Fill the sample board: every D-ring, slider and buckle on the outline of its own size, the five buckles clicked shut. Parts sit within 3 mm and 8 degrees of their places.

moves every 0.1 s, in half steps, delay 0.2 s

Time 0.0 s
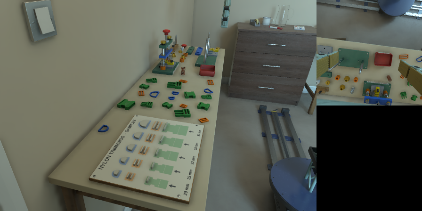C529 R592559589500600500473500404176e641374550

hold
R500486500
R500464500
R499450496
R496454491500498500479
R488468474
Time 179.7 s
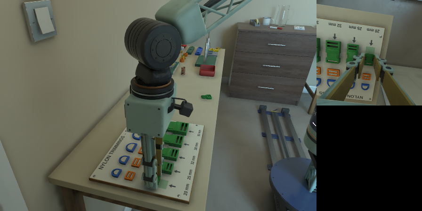C529 R499614360500600500473500404029e594485415

hold
hold
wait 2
R500484500
R500468502
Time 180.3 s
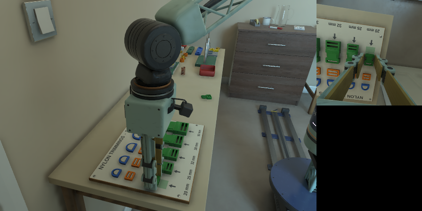C529 R499614360500600500473500404035e594485415

R504462507
R507470515500498500504
R515480534500496500500
R526486556500496500500
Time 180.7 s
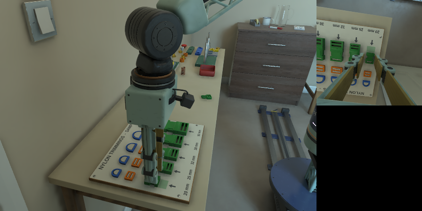C529 R500608361500600500474500404035e595482416

R537492576500494500500
R546496588500494498500
R548498598502492498500
R546498599502492498500
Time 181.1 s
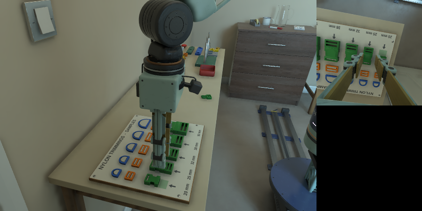C529 R506606374499600499477499403039e599471423

R547498596502492498500
R548500598503494497500
R548500598503494497500
R545498597503492497500
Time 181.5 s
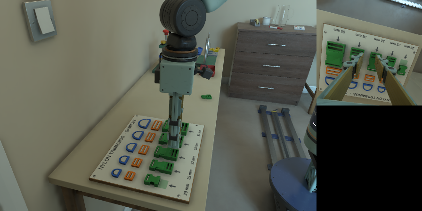C529 R516606394499600498483498402039e605457435

R546500599503492497500
R548500598503492497500
R548500598503492497500
R548498598503492497500
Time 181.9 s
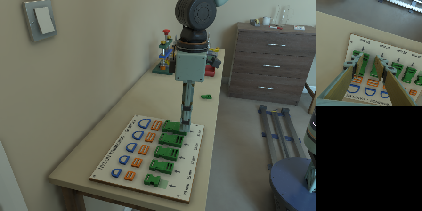C529 R526606415499600498488498401039e611446446

R545498597503494497500
R545500597503494497500
R545500597503492497500
R548500598503492497500
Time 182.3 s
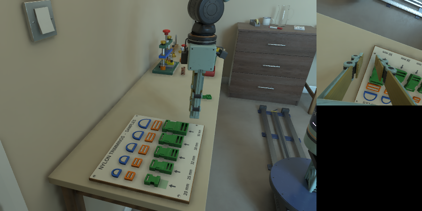C529 R535606436499600498493498400039e616438457

R546498599503492497500
R548500598503494497500
R545500597503494497500
R547502596503492497500
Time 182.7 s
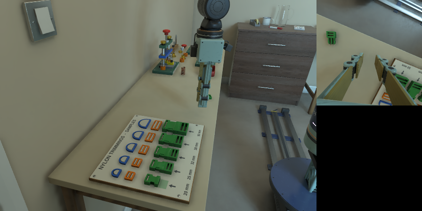C529 R545606457499600499499499400039e621432469

R545504597503492497500
R544506591
R535512576503498497500
R528516562504498499500
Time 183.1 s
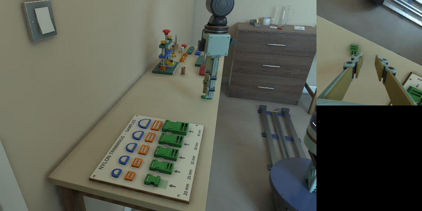C529 R555606477499600498504498400039e626427480

R517514541504498499500
R511510524
R504506511
hold
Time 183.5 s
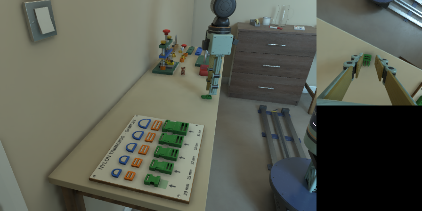C529 R561609488499600499506499400039e627426488

hold
hold
R498512500
R498526500
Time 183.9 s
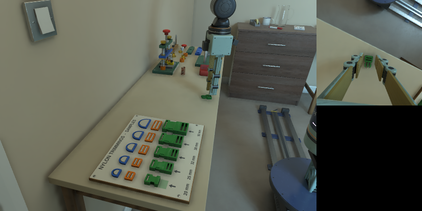C529 R561610489500600500506500400039e627427488

R498532500
R500526500
R500516500
R500508498
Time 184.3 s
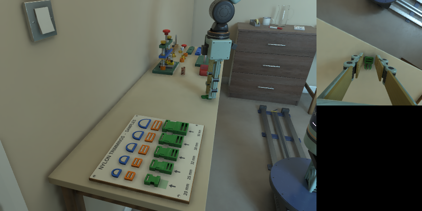C529 R561615489500600500506500400039e623429488

hold
R500502500
hold
R500500500500500500481
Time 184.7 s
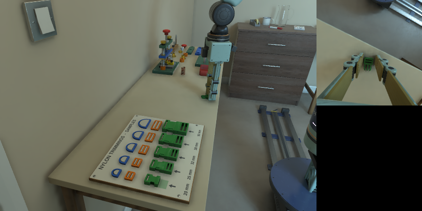C529 R561616489500600500506500400039e622430488

hold
hold
hold
hold
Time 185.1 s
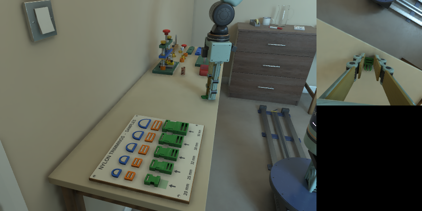C529 R561616489500600500506500400028e622430488

hold
R500480500
R500460500
R499452494
R494464483500502498500
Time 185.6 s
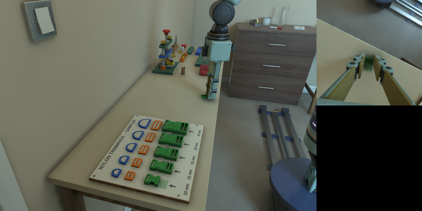C529 R561614489500600500506500400028e623430488

R485474460500504498500
R479482439500504498500
R469494415500506500500
R464500399500508500500
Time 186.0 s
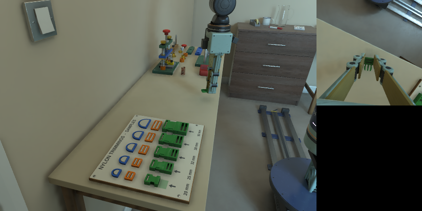C529 R559606484500600500504500400028e628426486

R460500390498508502500
R462500390497506503500
R462502390496506501500
R462500390496508501500
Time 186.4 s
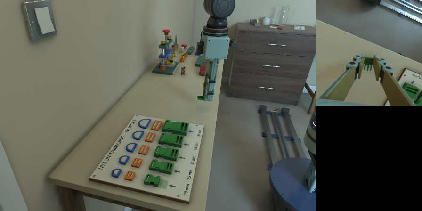C529 R551606462500600502498502400028e625429474

R460500390496508501500
R462502392495508503500
R462502390495508503500
R460502390497508503500
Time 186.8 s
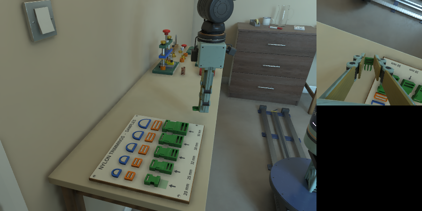C529 R543605439501600502493502400028e621434461

R460500392496508501500
R460502392496508501500
R460500390495508503500
R460502390497508503500
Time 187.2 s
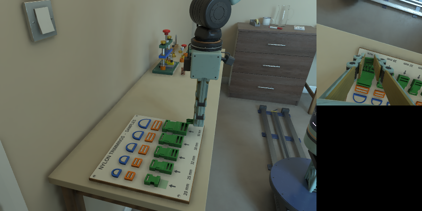C529 R535606416501600502486502401028e616441448

R462502392497508503500
R460502390497508503500
R460500390497508503500
R458502392497508503500
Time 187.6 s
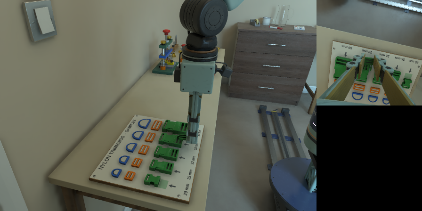C529 R527606393501600502480502402028e612449435

R461506394497506503500
R464508397497506503500
R467512413
R473516432
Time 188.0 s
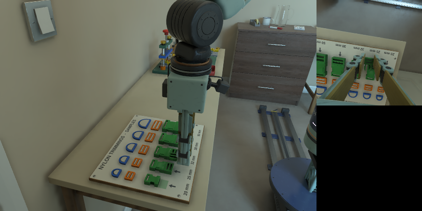C529 R519606370501600502475502403028e607461422

R482514455
R488510474
R494504489
R498504498
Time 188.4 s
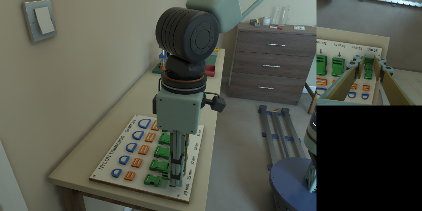C529 R515609357501600502474502403028e604472413

R500500502498502500500
hold
R500500500
R500502500
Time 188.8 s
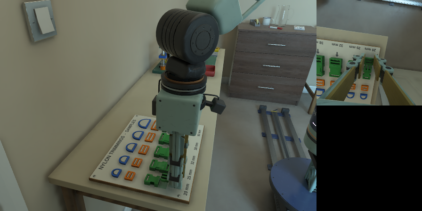C529 R514609356500600500473500404028e604473413

R500512500
R500520498500498500500
R500524498
R500516500
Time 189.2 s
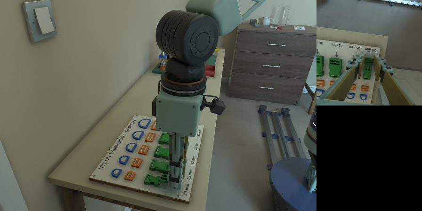C529 R514610356500600500473500404028e603473413

R498510500
R495504503
R487502505
R479502507
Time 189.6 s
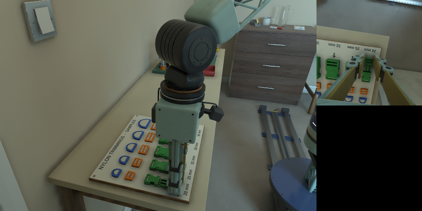C529 R514614356500600500474500403028e602475412

R475502507
R475502507
R479502507
R482500504
